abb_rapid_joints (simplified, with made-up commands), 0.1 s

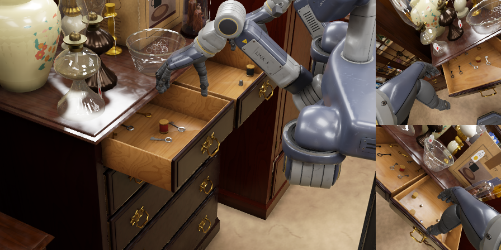R joints 94 65 -41 106 75 -104 -6, 350 -474 205, 0 0 -100, 100 0 0, 86, tips 15 -4 124, 21 96 125, 4 98 125, -12 98 122, -28 98 105. L joints -83 87 47 95 -83 -97 -10, 427 -44 285, -2 0 -100, -100 3 2, 86, tips 15 4 124, 21 -96 125, 4 -98 125, -12 -98 122, -28 -98 105. Torso joints 558. Camera 38 1247 1067, 23 -80 -55, -96 -29 2
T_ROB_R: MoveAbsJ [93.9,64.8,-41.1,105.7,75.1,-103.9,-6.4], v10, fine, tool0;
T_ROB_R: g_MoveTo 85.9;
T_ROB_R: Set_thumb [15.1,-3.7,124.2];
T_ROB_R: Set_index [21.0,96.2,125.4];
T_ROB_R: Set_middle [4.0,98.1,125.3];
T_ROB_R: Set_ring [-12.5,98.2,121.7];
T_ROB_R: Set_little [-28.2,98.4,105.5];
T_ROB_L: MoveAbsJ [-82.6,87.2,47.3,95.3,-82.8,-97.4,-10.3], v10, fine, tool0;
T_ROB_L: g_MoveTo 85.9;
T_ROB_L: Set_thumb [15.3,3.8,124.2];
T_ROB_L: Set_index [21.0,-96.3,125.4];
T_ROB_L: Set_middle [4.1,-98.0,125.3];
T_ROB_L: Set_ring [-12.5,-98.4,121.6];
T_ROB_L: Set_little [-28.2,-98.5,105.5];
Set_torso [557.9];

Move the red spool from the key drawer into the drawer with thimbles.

T_ROB_R: MoveAbsJ [92.1,63.8,-42.1,107.8,74.8,-103.6,-4.8], v100, fine, tool0;
T_ROB_R: g_MoveTo 63.5;
T_ROB_R: Set_thumb [15.1,9.3,124.2];
T_ROB_R: Set_index [21.0,84.2,125.4];
T_ROB_R: Set_middle [4.0,86.1,125.3];
T_ROB_R: Set_ring [-12.5,86.2,121.7];
T_ROB_R: Set_little [-27.2,88.4,109.5];
T_ROB_L: MoveAbsJ [-83.5,82.7,52.7,97.7,-77.3,-95.5,-14.7], v300, fine, tool0;
T_ROB_L: g_MoveTo 63.5;
T_ROB_L: Set_thumb [15.3,-9.2,124.2];
T_ROB_L: Set_index [21.0,-84.3,125.4];
T_ROB_L: Set_middle [4.1,-86.0,125.3];
T_ROB_L: Set_ring [-12.5,-86.4,121.6];
T_ROB_L: Set_little [-27.2,-88.5,109.5];
Set_torso [560.1];
